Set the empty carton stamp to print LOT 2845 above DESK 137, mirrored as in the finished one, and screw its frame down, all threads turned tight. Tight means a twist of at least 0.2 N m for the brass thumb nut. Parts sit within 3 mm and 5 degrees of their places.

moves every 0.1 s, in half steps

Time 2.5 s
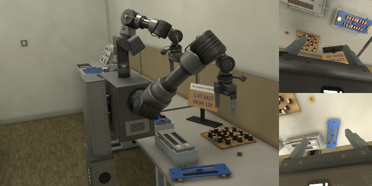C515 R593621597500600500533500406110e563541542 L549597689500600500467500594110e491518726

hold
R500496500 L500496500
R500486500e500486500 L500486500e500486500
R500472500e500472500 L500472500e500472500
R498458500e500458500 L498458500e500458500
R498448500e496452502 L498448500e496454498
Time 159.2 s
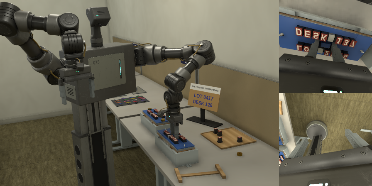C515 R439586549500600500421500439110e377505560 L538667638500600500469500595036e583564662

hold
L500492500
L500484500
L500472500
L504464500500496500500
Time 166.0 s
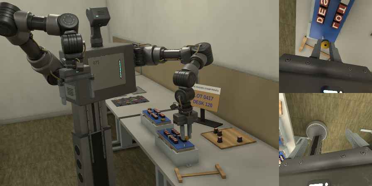C515 R439586549500600500421500439110e377505560 L549659610500600500591500541024e579565656

L488498499e497500494
hold
L500500500
hold
L500504500
L500518502
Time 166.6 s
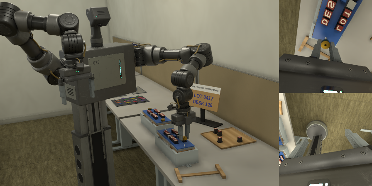C515 R439586549500600500421500439110e377505560 L547659610500600500589500545024e578565655

L500530502
L502530502
L500522500
L500516500498504500500
L498512500498510500500
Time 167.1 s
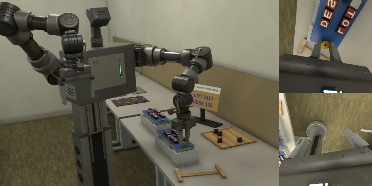C515 R439586549500600500421500439110e377505560 L547665610500600500590500544024e578570655

L500510500500520500500
L500508500500534500500
L500508500500554500500
L500506502500576502500e498486498
L500504502500602500500
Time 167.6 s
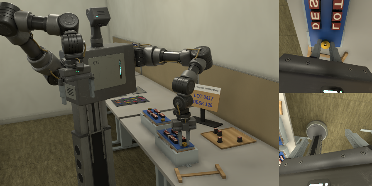C515 R439586549500600500421500439110e377505560 L547666610500600499600500502024e578569654

L500504502502618500500
L500502500502628500500e489480487
L500502500500632500500
L500502500500632500500
L500502502500630500500e489476489
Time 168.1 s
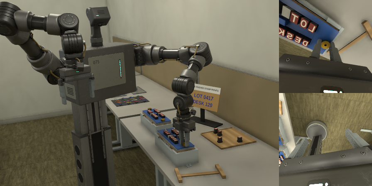C515 R439586549500600500421500439110e377505560 L547667610500600500549500413024e576564652

L500502502500630500500
L500502502500630500500
L500502502500632500500
L500502502500630500500e498494498
L500502502500630500500
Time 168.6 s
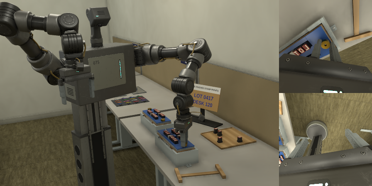C515 R439586549500600500421500439110e377505560 L547667610500600500445500417024e574559650

L500502502500630500500e500506500
L500502502500630500500
L500502502500628500500e500504500
L500502502500630500500e498502498
L500502502500632500500
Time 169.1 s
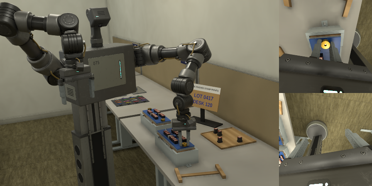C515 R439586549500600500421500439110e377505560 L547667610500600500401500511024e574559650

L500502502500630500500e504504502
L500502502500630500500
L500502502500630500500e507508507
L500502502500628500500
L500502502500630500500e502502502
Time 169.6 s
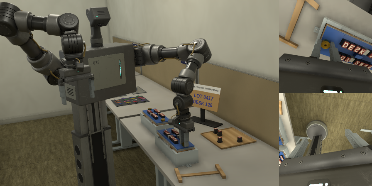C515 R439586549500600500421500439110e377505560 L547667610500600500464500593024e574560650

L500502502500632500500e500500500
L500500502500632500500
L500500502500612500500
L500500502500566500500
hold
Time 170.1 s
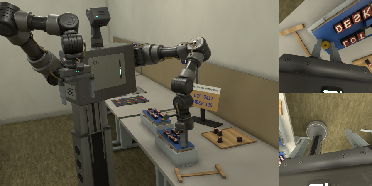C515 R439586549500600500421500439110e377505560 L547667610500600500546500589024e574558649

hold
hold
L500500502500500500510
hold
hold
L500500500500498500500
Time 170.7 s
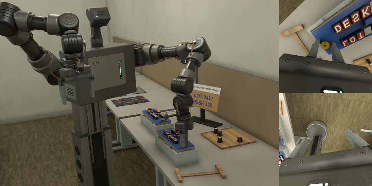C515 R439586549500600500421500439110e377505560 L547667610500600500547500588034e574558649

L500500498500480500500
L500498498500436500500
L500498498500394500500
L500498500500374500500
L500500500500370500500
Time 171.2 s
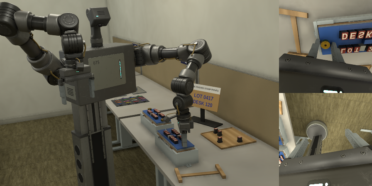C515 R439586549500600500421500439110e377505560 L547667610500600500490500600034e575561651

L500500500500368500500e509520509
L500502502500370500500
L500500500500370500500
L500500500500370500500
L500500500500368500500
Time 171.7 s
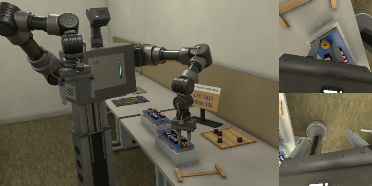C515 R439586549500600500421500439110e377505560 L547667610500600500407500536034e577567653

L500500500500368500500e505518507
L500500500500370500500
L500500500500370500500
L500500502500368500500
L500500500500370498500e500512500
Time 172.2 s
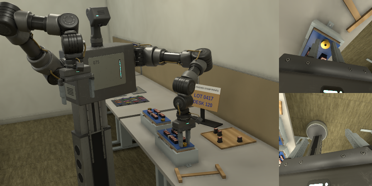C515 R439586549500600500421500439110e377505560 L547667610500600500426500432034e579572655

L500500500500370500500e498496496
L500500500500370500500
L500498500500370500500e500496500
L498500502500370500500e498498496
L500498500500370500500
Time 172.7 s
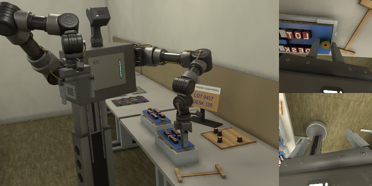C515 R439586549500600500421500439110e377505560 L547666610500600500526500403034e578572655

L500500502500368500500e500498500
L502500500500368500500e498498496
L500500498500370500500
L498502500500370502500e500502498
L500500502500368502500e502494502
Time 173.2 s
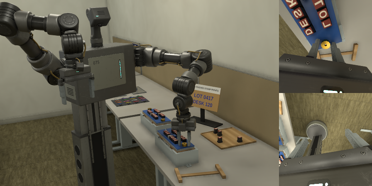C515 R439586549500600500421500439110e377505560 L547667610500600500598500480034e579573655

L500498500500370500500
L500500502500388500500
L500500500500432500500
hold
L500500500
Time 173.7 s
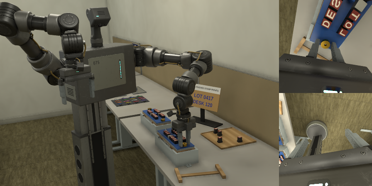C515 R439586549500600500421500439110e377505560 L547666610500600500586500552034e579574656

hold
L500500502500500500482
hold
L500500500
hold
L500500500500504500500
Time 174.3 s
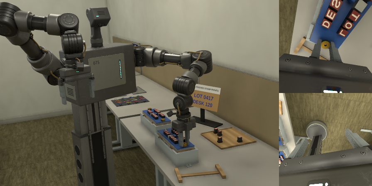C515 R439586549500600500421500439110e377505560 L547667610500600500586500552024e579574656

L500500500500540500500
L500500500500586500500e497480494
L500500500500620500500
L500500500500628500500
L500500500500628500500
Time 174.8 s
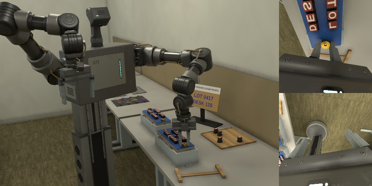C515 R439586549500600500421500439110e377505560 L547667610500600500599500485024e578571655

L498500500500630500500e495476491
L498500500500630500500
L498500500500630500500
L498500500500630500500e491474489
L498500500500630500500
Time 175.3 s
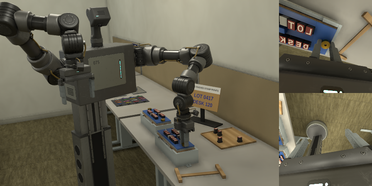C515 R439586549500600500421500439110e377505560 L547667610500600500532500405024e577565653

L498500500500630500500
L498500500500630500500
L498500502500630500500e491476491
L498500502500630500500
L498500502500628500500e498492498
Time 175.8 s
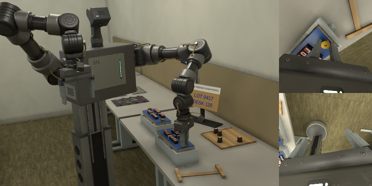C515 R439586549500600500421500439110e377505560 L547667610500600500431500428024e574560650

L498500502500630500500
L500500502500630500500e500500500
L500500502500630500500e502500502
L500500502500630500500
L500500502500628500500e500502500
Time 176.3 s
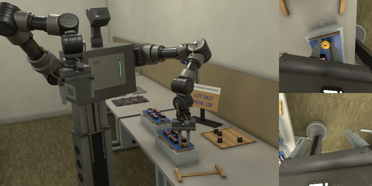C515 R439586549500600500421500439110e377505560 L547667610500600500404500528024e574559650

L500500502500630500500
L500500502500630500500e502502502
L500500502500630500500e500500500
L500500502500630500500
L500500502500630500500
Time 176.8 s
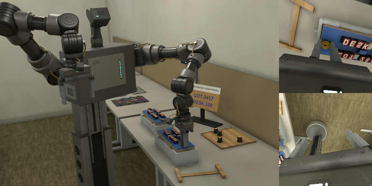C515 R439585549500600500421500439110e377505560 L547667610500600500480500598024e574559650

L500500502500628500500
L500500500500592500500
hold
L500500500500510500500
hold
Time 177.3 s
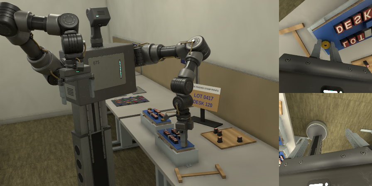C515 R439586549500600500421500439110e377505560 L547667610500600500542500591024e572556648

hold
L502500500500500500510
hold
hold
hold
L500500500500482500500
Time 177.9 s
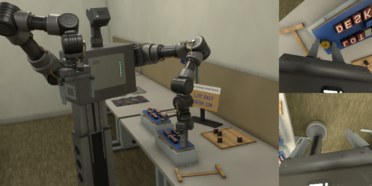C515 R439586549500600500421500439110e377505560 L547667610500600500542500591034e572556648

L498500500500436500500
L498500502500394500500
L500500502500374500500e513520511
L502500500500370500500
L500500500500370500500
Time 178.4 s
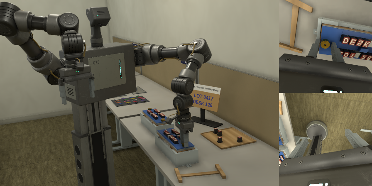C515 R439585549500600500421500439110e377505560 L547667610500600500464500593034e575560650

L500500500500370500500
L500500500500372500500e511520511
L500500500500370500500
L498500500500370500500
L500500500500370500500
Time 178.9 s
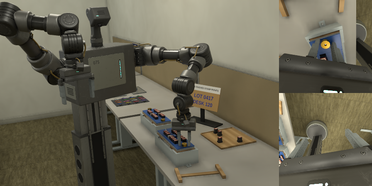C515 R439586549500600500421500439110e377505560 L547667610500600500401500511034e577566653

L500500500500372500500e507520509
L500500500500370500500
L500500500500370498500
L500498500500370500500
L500500500500372500500e502518502
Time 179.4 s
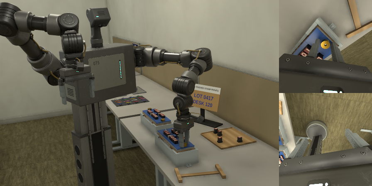C515 R439585549500600500421500439110e377506561 L547667610500600500444500417034e578572655

L500500502500370500500e500508500
L498500500500370500500e498494498
L500500500500370500500
L500500500500372500500e500498500
L500500502500372500500e498494496
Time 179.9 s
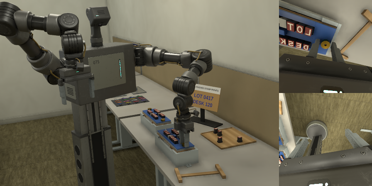C515 R439586549500600500421500439110e377505560 L547667610500600500548500412034e579573655

L500500500500370500500
L500500500500370500500e500502500
L500500500500368500500e500502500
L500498500500388500500
L500498500500432502500
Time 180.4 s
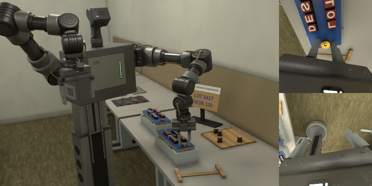C515 R439586549500600500421500439110e377505560 L547667610500600500600500499034e578573655

hold
L500500500500496500500
hold
L498500500500502500482
hold
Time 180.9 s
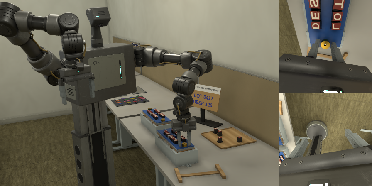C515 R439586549500600500421500439110e377505560 L547667610500600500599500511034e579574655

L500500500500500500500
hold
L500500502500502500500
L500500502500540500500e498490496
L500500502500586500500
